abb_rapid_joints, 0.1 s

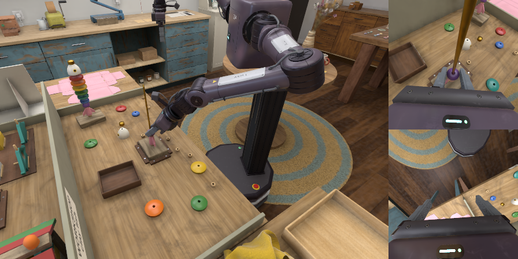R joints -35 138 50 109 -78 36 146, 460 -220 308, 1 -1 -100, -1 100 -1, 110. L joints 89 89 -113 117 -23 -12 -94, 522 339 104, 66 -25 -71, -34 -94 1, 31. Torso joints 722. Camera 434 1017 626, -10 -78 -61, -99 12 0
T_ROB_R: MoveAbsJ [-34.8,137.9,49.5,108.6,-78.4,35.9,145.9], vmax, fine, tool0;
T_ROB_R: g_MoveTo 110.0;
T_ROB_L: MoveAbsJ [89.0,89.1,-112.7,116.8,-22.8,-11.6,-93.9], vmax, fine, tool0;
T_ROB_L: g_MoveTo 31.2;
Set_torso [722.5];

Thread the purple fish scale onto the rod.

T_ROB_L: MoveAbsJ [89.0,89.1,-112.7,116.8,-22.7,-11.6,-93.8], vmax, fine, tool0;
T_ROB_L: g_MoveTo 46.1;
